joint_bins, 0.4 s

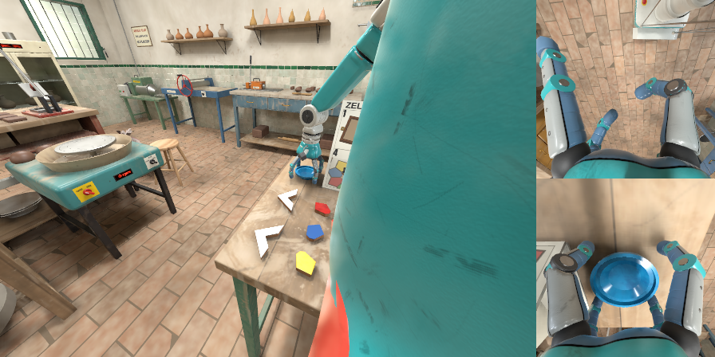R joints 39 86 -94 74 115 -37 24, 288 -654 837, 0 1 -100, 76 -64 -1, 104, tips 0 -60 123, 60 0 123, 0 58 123, -60 0 123. L joints 76 75 -62 133 -80 91 -59, 327 257 1141, 0 1 -100, -70 -71 -1, 36, tips 0 25 111, 95 0 110, 0 -25 111, -96 0 108. Torso joints 576. Base. Head -60 33. Camera 120 -77 1191, 42 -73 -55, -87 -50 0

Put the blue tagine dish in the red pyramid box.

128 129 128 128 128 127 128 214 128 128 128 128 128 128 128 128 128 128 128 128 128 128 128 128 128 128 128 72 128 128 128 128 128 128 128 128 128 128 128 128 128 128 128 128 128 128
